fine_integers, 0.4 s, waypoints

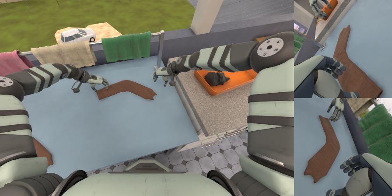R 576 -74 936, -1 0 -100, 59 81 0, 52, tips 13 7 104, 18 71 105, 3 72 105, -10 73 102. L 579 282 868, 1 0 -100, -35 94 0, 52, tips 12 -7 104, 18 -71 105, 3 -72 105, -10 -72 102. Base. Head 0 57. Camera 126 1 1477, 54 0 -84, 0 -100 0
57620,-7409,93613,-9732,-29772,34,5157,1267,749,10442,1750,7135,10546,339,7196,10540,-1033,7275,10180,57942,28231,86778,-5534,30809,-33,5186,1234,-706,10401,1779,-7150,10505,336,-7154,10485,-1024,-7192,10202,0,0,0,-3,9999

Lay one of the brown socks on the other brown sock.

58245,-1079,87049,-7666,-30387,23,5188,1282,631,10452,1752,7142,10544,315,7261,10537,-1037,7256,10180,59107,28539,84495,-6844,30440,9,5165,1226,-733,10401,1783,-7129,10505,334,-7135,10482,-1028,-7173,10201,-8,-14,2,-7,9996
